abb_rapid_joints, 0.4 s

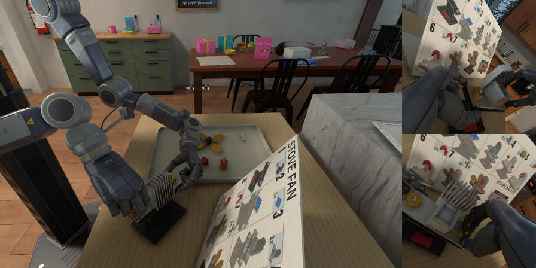R joints 17 37 -63 87 2 -83 58, 538 -59 112, 0 0 -100, 98 -19 0, 13, tips 15 33 124, 25 61 125, 7 62 125, -10 40 63, -21 40 57. L joints 12 30 -4 35 92 -72 -30, 561 60 84, -19 -97 -17, -98 20 0, 28, tips 16 -19 124, 16 -79 125, 7 -45 63, -10 -43 56, -22 -42 51. Torso joints 663. Base. Camera 801 -249 497, -37 74 -56, 90 45 -1
T_ROB_R: MoveAbsJ [17.0,36.9,-63.2,86.5,1.8,-83.3,58.2], vmax, fine, tool0;
T_ROB_R: g_MoveTo 13.3;
T_ROB_R: Set_thumb [15.4,33.0,123.8];
T_ROB_R: Set_index [25.2,61.0,125.0];
T_ROB_R: Set_middle [6.6,61.6,125.0];
T_ROB_R: Set_ring [-10.2,39.7,63.3];
T_ROB_R: Set_little [-21.5,39.6,57.1];
T_ROB_L: MoveAbsJ [11.8,30.3,-3.7,34.9,91.7,-71.8,-29.6], vmax, fine, tool0;
T_ROB_L: g_MoveTo 28.3;
T_ROB_L: Set_thumb [16.0,-18.7,124.3];
T_ROB_L: Set_index [16.1,-79.0,125.3];
T_ROB_L: Set_middle [6.6,-45.1,62.5];
T_ROB_L: Set_ring [-10.3,-42.9,55.8];
T_ROB_L: Set_little [-21.8,-41.9,50.6];
Set_torso [662.9];
Set_base [0.0,0.0,0.0];

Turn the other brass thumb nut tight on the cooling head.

T_ROB_R: MoveAbsJ [8.5,39.0,-59.1,81.5,-2.9,-92.9,74.3], vmax, fine, tool0;
T_ROB_R: g_MoveTo 0.4;
T_ROB_R: Set_thumb [20.2,70.3,103.9];
T_ROB_R: Set_index [20.8,41.2,117.1];
T_ROB_R: Set_middle [5.2,41.5,115.0];
T_ROB_R: Set_ring [-10.1,40.4,58.7];
T_ROB_R: Set_little [-20.7,40.6,54.0];
T_ROB_L: MoveAbsJ [11.8,30.2,-3.7,35.2,91.7,-71.7,-29.4], vmax, fine, tool0;
T_ROB_L: g_MoveTo 13.4;
T_ROB_L: Set_thumb [19.6,-52.8,113.3];
T_ROB_L: Set_index [19.4,-44.7,115.2];
T_ROB_L: Set_middle [6.6,-44.3,63.0];
T_ROB_L: Set_ring [-10.5,-43.2,55.6];
T_ROB_L: Set_little [-21.4,-41.9,50.5];
